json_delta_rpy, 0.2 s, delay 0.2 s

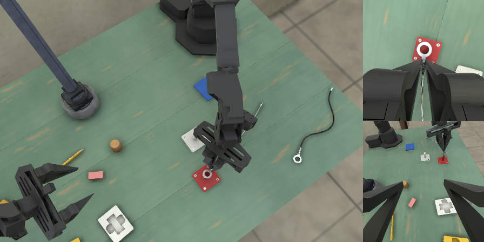R 275 -132 210, 7 79 -61, 99 -13 -5, 66. L 420 142 65, 11 -26 -96, -99 -7 -10, 6. Camera 540 -67 916, -29 25 -92, 68 74 -1

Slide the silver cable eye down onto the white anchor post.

{"left": {"position": {"x": -26.1, "y": 14.5, "z": -2.8}, "rotation": {"roll": 0.3, "pitch": 0.4, "yaw": 0.1}, "grip": 0.00}}
